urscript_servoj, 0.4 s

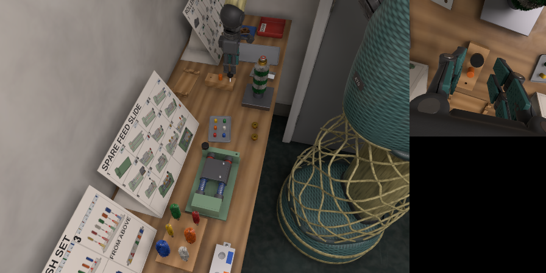R joints 145 38 1 131 -78 -31 73, 521 -360 131, 0 0 -100, 36 93 0, 47. Torso joints 707. Base. Camera 694 617 1021, -2 -58 -82, -99 11 -5
servoj([2.5267, 0.6655, 0.0116, 2.2902, -1.3576, -0.5486, 1.2770])
rq_move(149)
set_torso([0.707])
set_base([0.000, 0.000, 0.0000])

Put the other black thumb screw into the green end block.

servoj([2.4762, 0.6440, 0.0102, 2.2747, -1.3929, -0.5099, 1.3137])
set_base([0.000, 0.000, -0.0003])
